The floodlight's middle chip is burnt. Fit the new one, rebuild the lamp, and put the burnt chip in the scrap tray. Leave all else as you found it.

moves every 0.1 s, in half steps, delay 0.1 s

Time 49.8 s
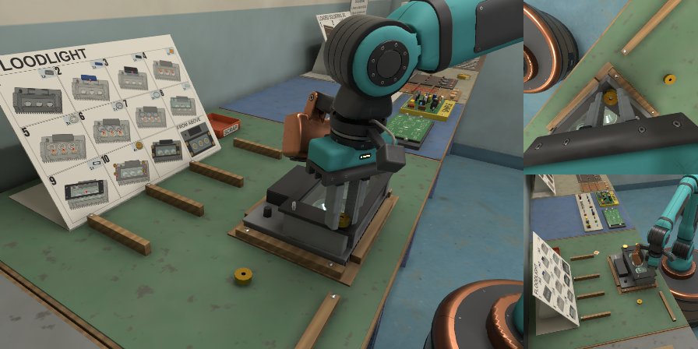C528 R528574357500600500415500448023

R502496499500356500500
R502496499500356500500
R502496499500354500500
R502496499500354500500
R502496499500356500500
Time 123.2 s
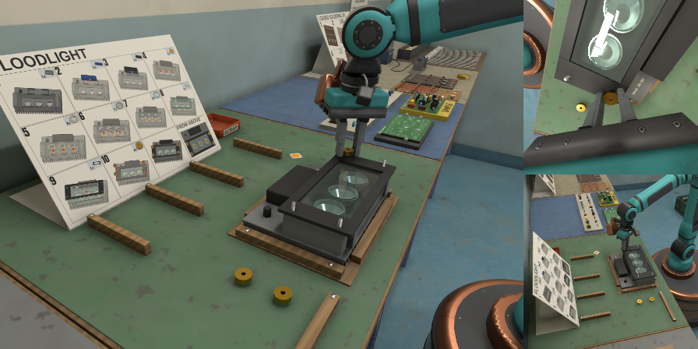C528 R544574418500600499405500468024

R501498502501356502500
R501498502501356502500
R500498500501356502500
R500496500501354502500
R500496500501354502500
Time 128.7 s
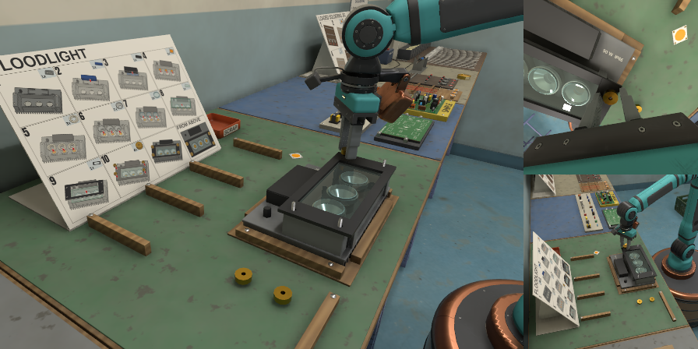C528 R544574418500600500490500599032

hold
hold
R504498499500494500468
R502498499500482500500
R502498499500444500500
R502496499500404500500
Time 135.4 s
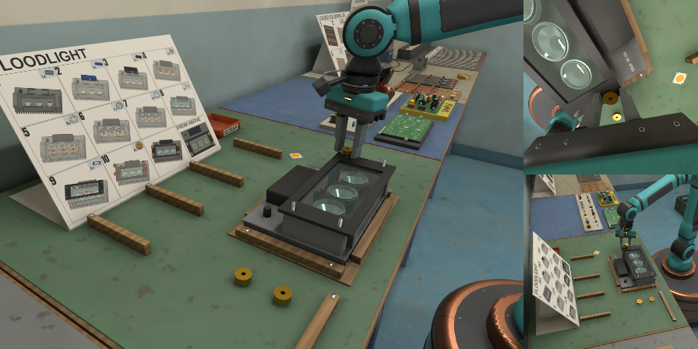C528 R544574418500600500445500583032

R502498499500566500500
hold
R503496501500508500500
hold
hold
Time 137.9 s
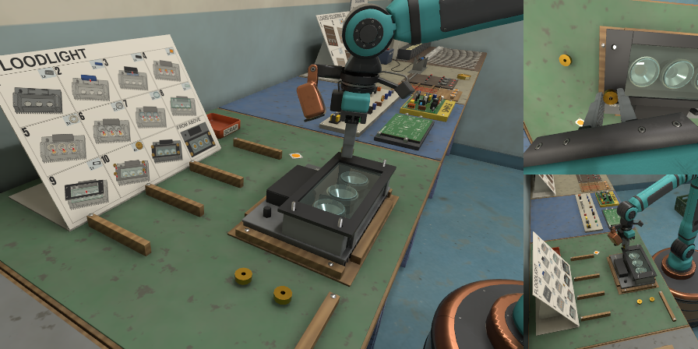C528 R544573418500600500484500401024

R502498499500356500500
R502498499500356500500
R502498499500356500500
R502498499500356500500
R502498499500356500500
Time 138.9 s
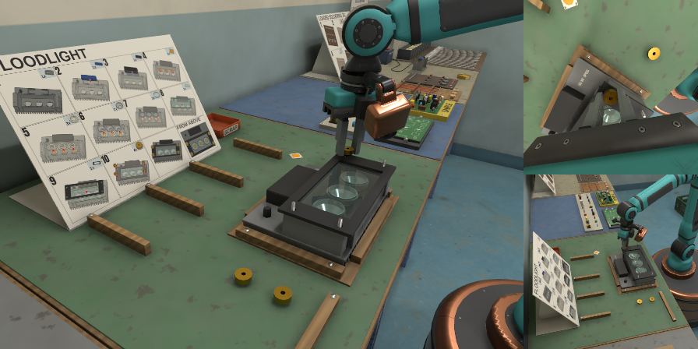C528 R544573418500600500589500545024

R502498499500360500500
R502498499500398500500
R502498499500442500500
hold
hold
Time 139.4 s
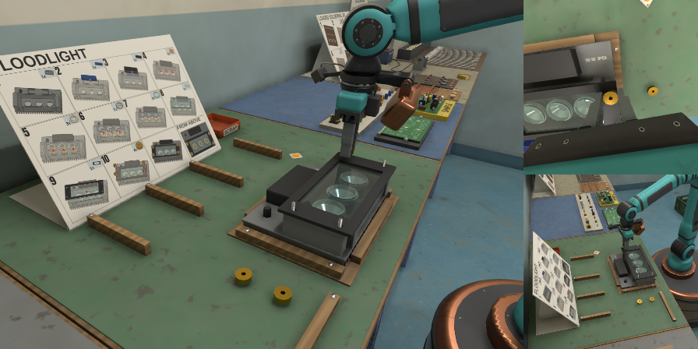C528 R544573418500600500544500590024

hold
hold
R502498499499506503510
R502498499499518503508
R503498501500556500500
R503496501500596500500
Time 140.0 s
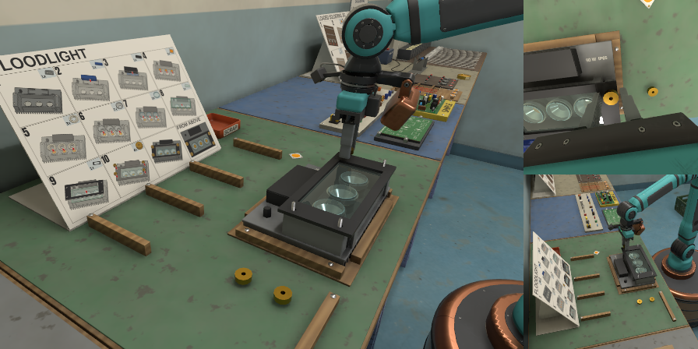C528 R544573418500600500548500588032

R502496499500626500500
R502496499500638500500
R504498499500642500500
R502498499500642500500
R502498499500642500500
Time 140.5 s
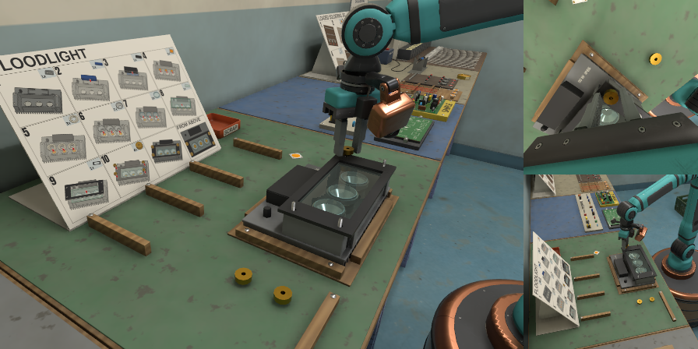C528 R544573418500600500596500527032

R502498499501644502500
R504498501501644502500
R504498501501644502500
R503496501498642501500
R502496499498642501500
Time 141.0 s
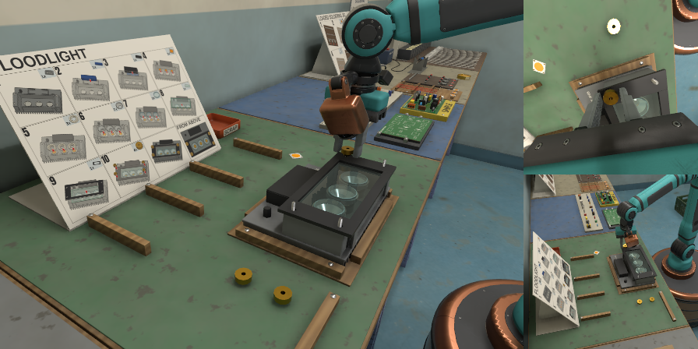C528 R544573418500600500564500424032

R502496499500642500500
R504498499500642500500
R502498499502642499500
R502498499500644500500
R502498499500644500500
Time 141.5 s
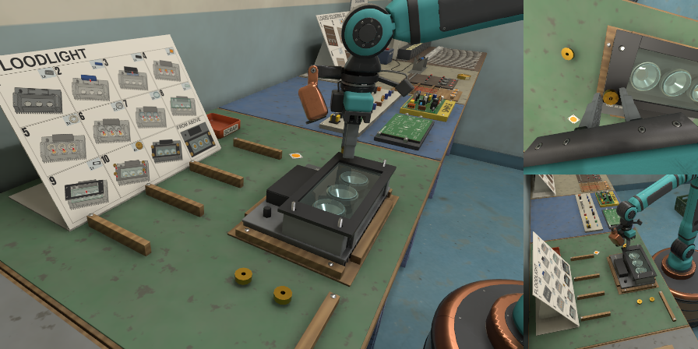C528 R544573418500600499478500403032

R502498499500644500500
R504496499502642499500
R502496499502634499500
R502496499502596499500
R503498501500554500500
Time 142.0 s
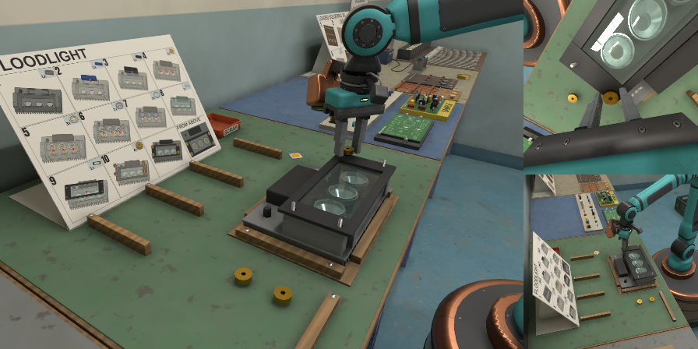C528 R544573418500600500405500469032

hold
hold
hold
hold
R502498499500492500468
R502498499501480502500
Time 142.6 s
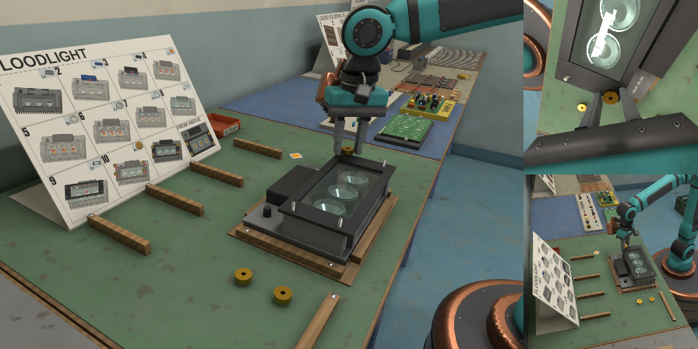C528 R544573418500600500400500492032

R502496499501442502500
R502496499501404502500
R502496499500374500500
R502496499500362500500
R504496499500356500500
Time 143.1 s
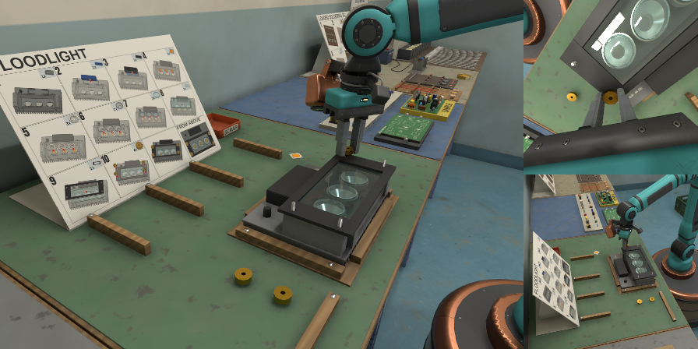C528 R544573418500600500414500448024

R504496499500356500500
R504496499500356500500
R504496499500356500500
R504496499500356500500
R504496501500356500500
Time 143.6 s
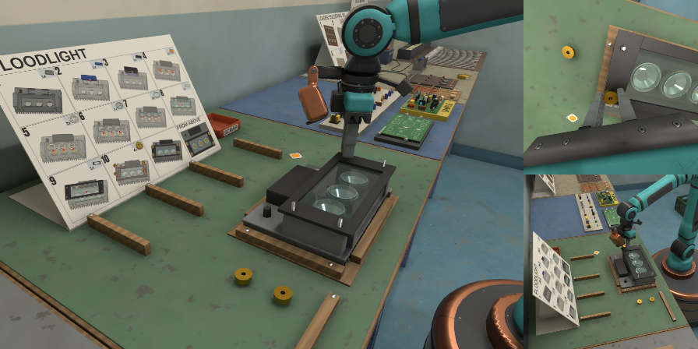C528 R544573418500600500501500400024

R504496501500356500500
R503496501500356500500
R503496501500356500500
R503496501500356500500
R503496501500356500500
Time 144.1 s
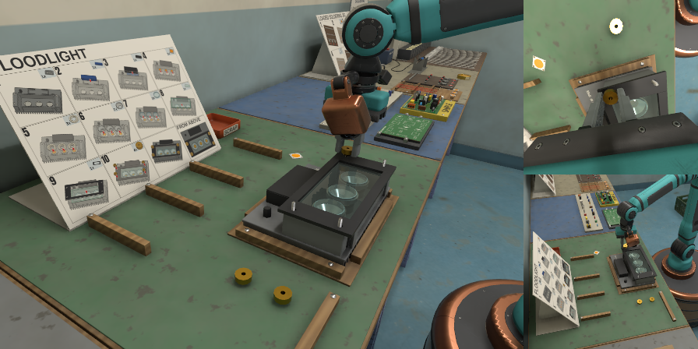C528 R544573418500600500587500450024

R502494499500356500500
R502494499500356500500
R502494499500364500500
R503494501500402500500
hold
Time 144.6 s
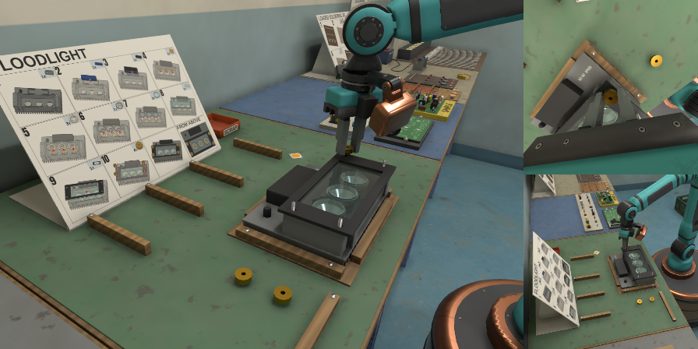C528 R544573418500600500582500557024

R502496499500480500500
hold
hold
hold
R502486499
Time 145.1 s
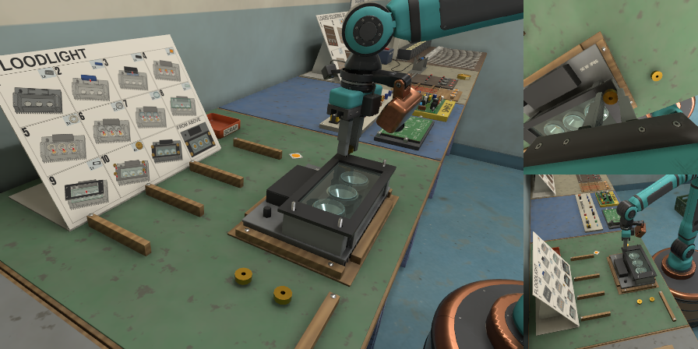C528 R544573418500600500573500568024

R503472501500508500500
R506462511500548500500
R512462521500594500500
R519468542500628500500
R526478561500640500500
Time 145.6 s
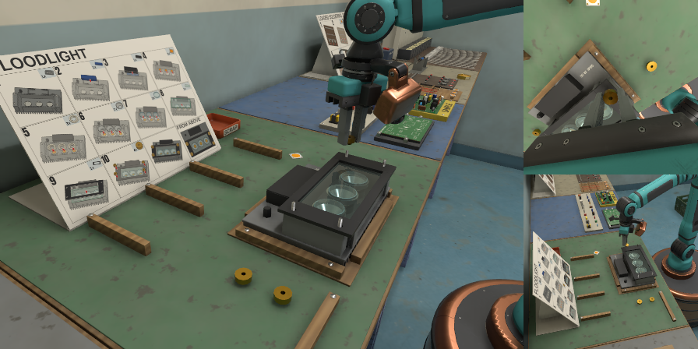C528 R545567420500600499591500542024

R535490583500644500500
R538506593502646499500
R537532589502648499500
R532558576502648499500
R524578553502646499500
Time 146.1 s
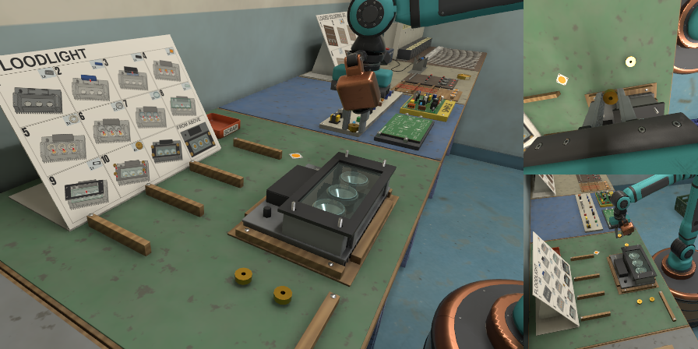C528 R551570438500600499575499433024

R517584534502646499500
R511580517502644499500
R507572508501638502500
R503562503501600502500
R503554501501556502500
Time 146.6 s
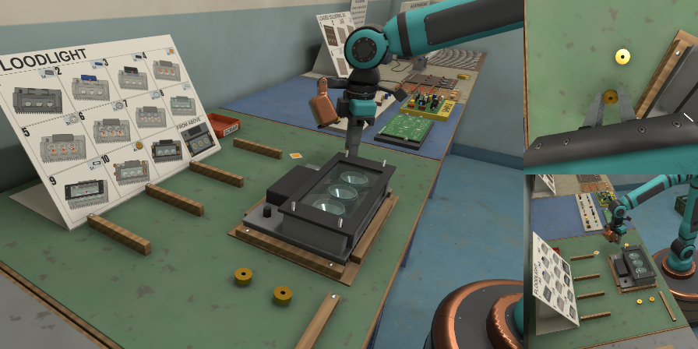C528 R553585443500600500492500400024

R502542499
R502532499
R502518499
hold
hold
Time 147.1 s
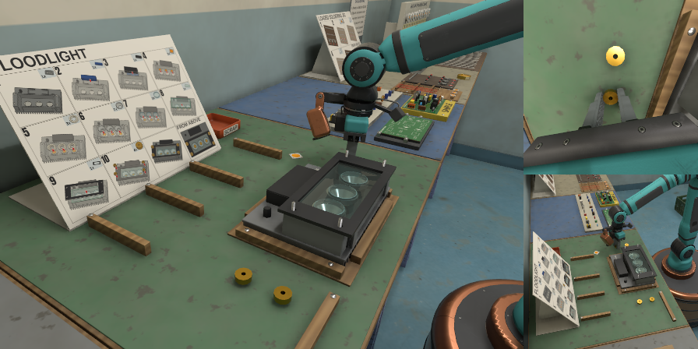C528 R553593443500600500476500403024

hold
R502498499500500500512
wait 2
R502496499
hold
R502486499
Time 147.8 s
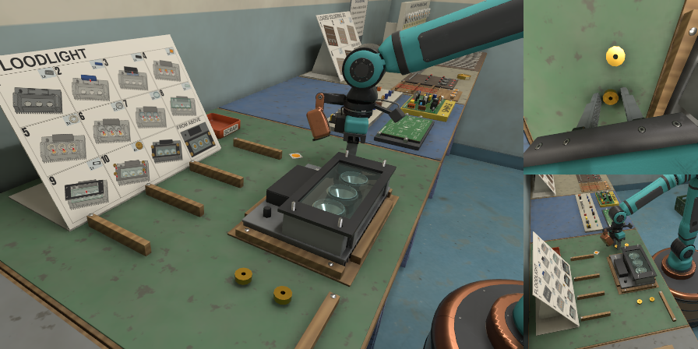C528 R553593443500600500477500403036

R502476499
R502458499
R502440499500504500500
R501412491500526500500
R499388479500554500500
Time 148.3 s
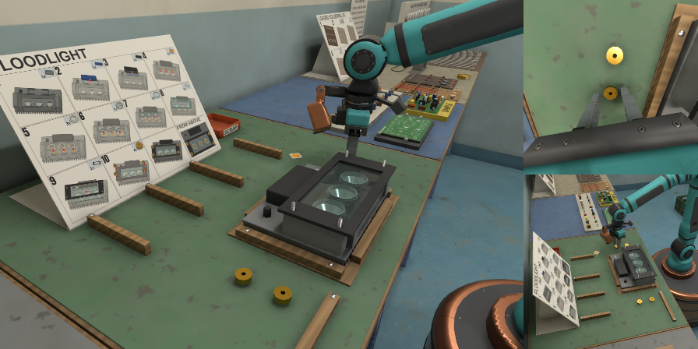C528 R553588443500600500476500403036

R494378447500576500500
R488384415500584500500
R483410383500588500500
R477438361500588500500
R474464348498588501500
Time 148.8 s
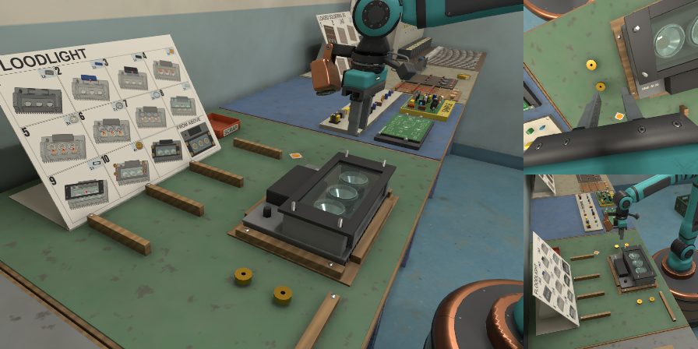C528 R551566431500600500433500426036

R474482341498588501500
R474494341498588501500
R475498343497590499500
R476500353497590499500
R479500367498588501500
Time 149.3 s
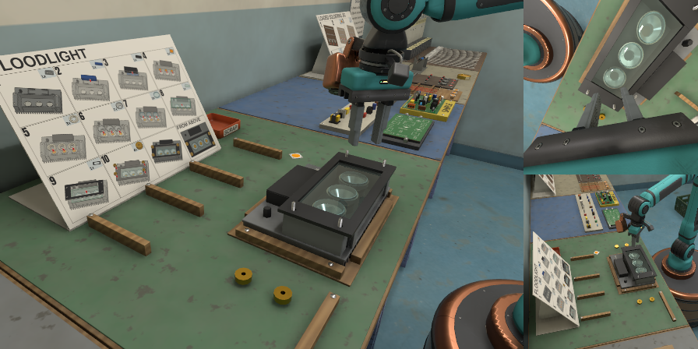C528 R546561399500600501402500480036

R482500387498588501500
R485500406498586501500
R489500429498572501500
R492502450498554501500
R497500469498532501500
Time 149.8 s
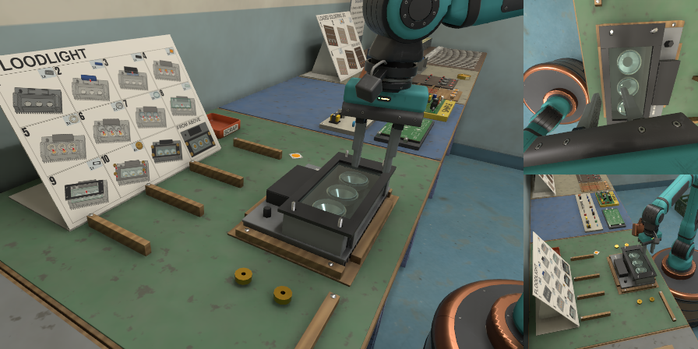C528 R542561376500600500409500541036

R500500483
hold
hold
hold
R516502520
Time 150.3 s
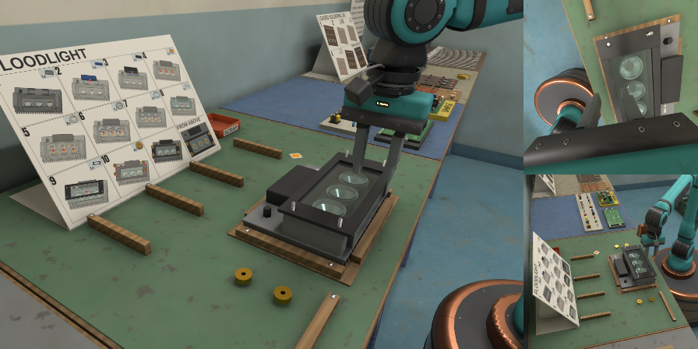C528 R542562372500600500415500553036

R526508537
R532528548
R531548544
R521560529
R512560515
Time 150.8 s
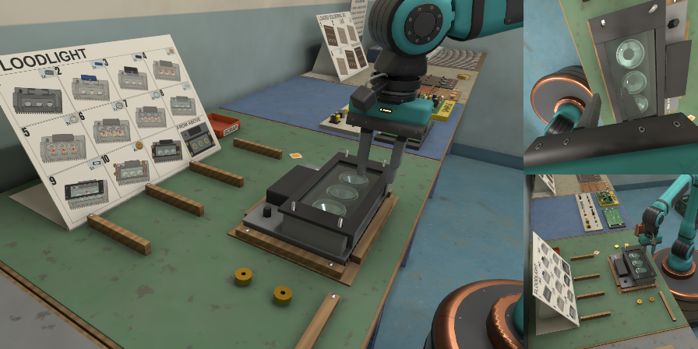C528 R546567379500600499415500553036

R506550504
R503538501
R504522501
hold
hold
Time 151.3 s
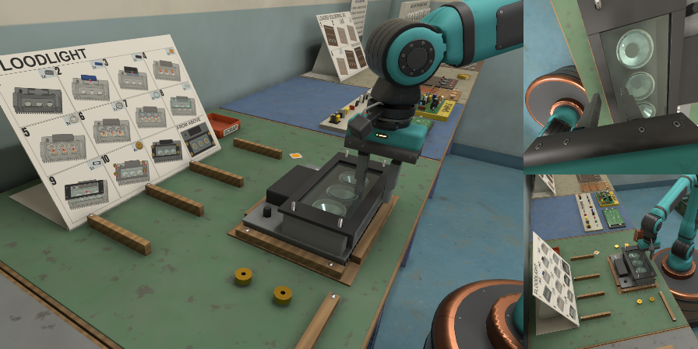C528 R547576380500600500415500553036

R502500499
hold
hold
R502500499500500500464
hold
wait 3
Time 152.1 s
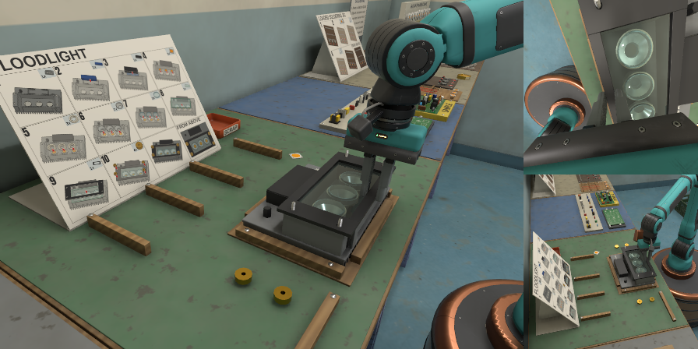C528 R547576381500600500415500553016

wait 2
R504498499
R504490499
R504478499
R502464499
R503456501
R489454500
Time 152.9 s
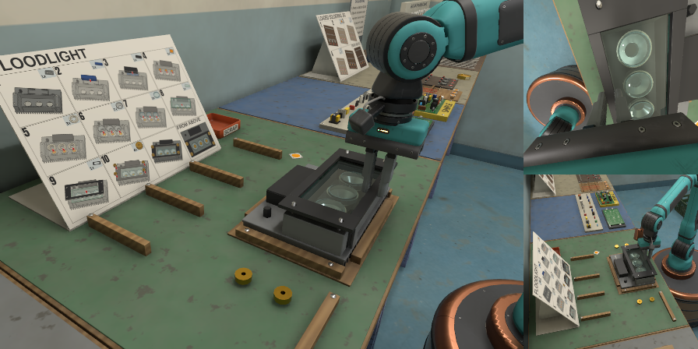C528 R547573380500600500415500553015

R470454498
R435460498
R401468498
R375478496
R362486495
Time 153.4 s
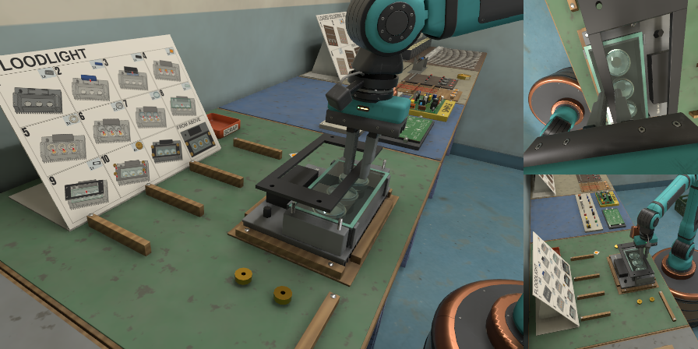C528 R535565380500600500415500553015

R357492494
R357494494
R357496494
R356496495
R356498495
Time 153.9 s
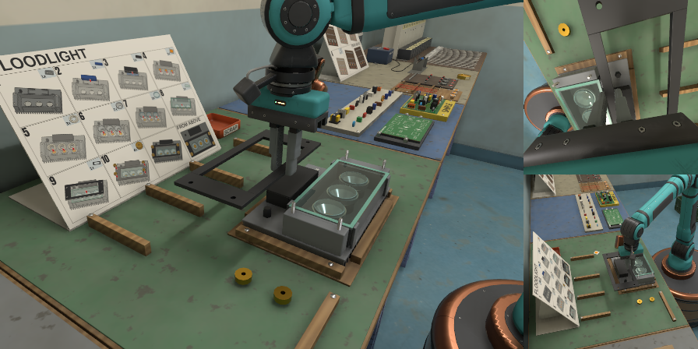C528 R502564378500600500415500553015

R358502496
R360512496
R362526495
R373546495
R392570497
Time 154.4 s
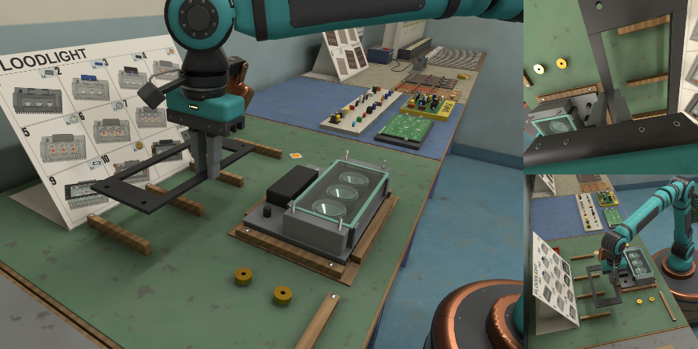C528 R475567377500600500415500553015

R422584496
R452586498
R478572499
R494552500
R500534500
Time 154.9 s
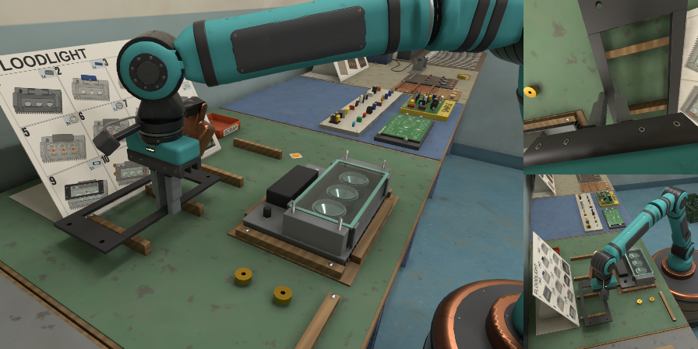C528 R461585377500600500415500553015

R502522499
R502512499
hold
hold
hold
R503500501500500500521
